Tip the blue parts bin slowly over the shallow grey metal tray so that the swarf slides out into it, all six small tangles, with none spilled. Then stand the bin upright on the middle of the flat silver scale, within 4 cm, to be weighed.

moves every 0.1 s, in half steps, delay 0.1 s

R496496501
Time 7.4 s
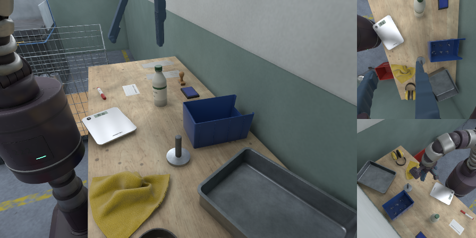C536 R483544400500600500594500534116e426459403

R501498504498496499500
R510500508493488498494
R520502514488480495500
R527506518486474493492
R527510520486472491500
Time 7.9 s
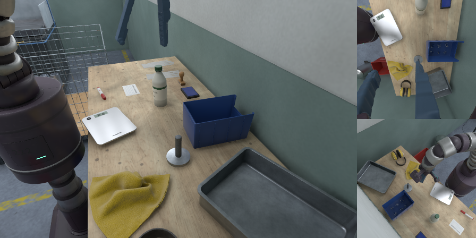C536 R485545401502600495591500542110e427460407

R530514522485470489491
R532516523485470487500
R530518522485470487491
R530520522486468485500
R528522524488468482490
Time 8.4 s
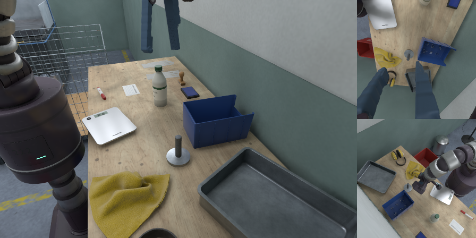C536 R495550407515597482574501568087e427464418

R528522524488470482500
R526524523488470482490
R528526524490470482500
R526528525491468481492
R526528523493468481500
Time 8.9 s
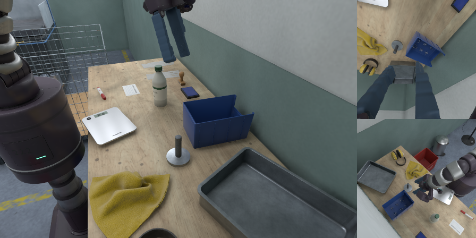C536 R504558414535591479551500586065e422467428

R526528523493470481493
R524530523493470479500
R524530523495468479496
R519532520495470481500
R519536520497470480500
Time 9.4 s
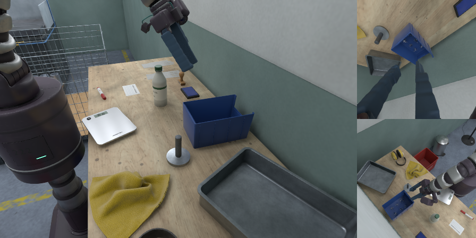C536 R511567419554583487524500597051e419471430

R519536520497470478500
R517538519499470480500
R515538519501470479500
R514544517501468479500
R512538516504470481500
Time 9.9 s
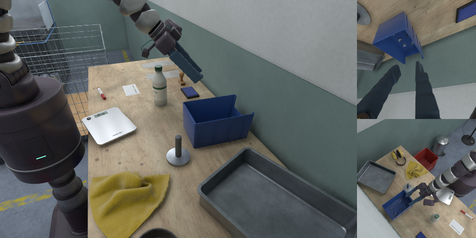C536 R517579425570571503495501600051e422478423

R509536512504472483500
R504532509505474485500
R499528506505480488500
R499516504504488493500
hold
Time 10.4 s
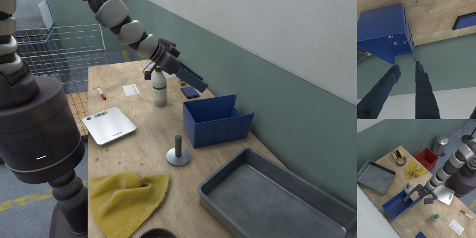C536 R519588428576562521473501596051e430488408

R496496501501498498500
R496496501
hold
R505512503
R514536505
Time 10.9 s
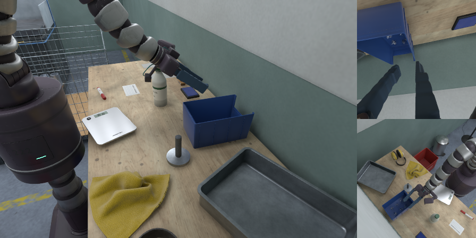C536 R519589429577560523472500596051e431490406

R529556510
R543564514
R543566516
R529568511500500500489
R517554504
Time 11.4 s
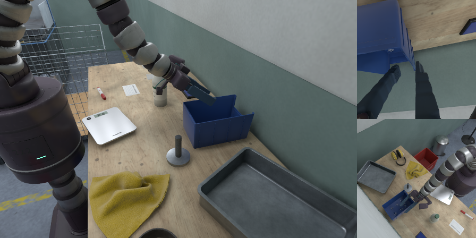C536 R530605432576561523471500596051e443503410

R505548497500500498461
R499528488
R500510482e511516477
R501500485e507506478
R499498494e504504491
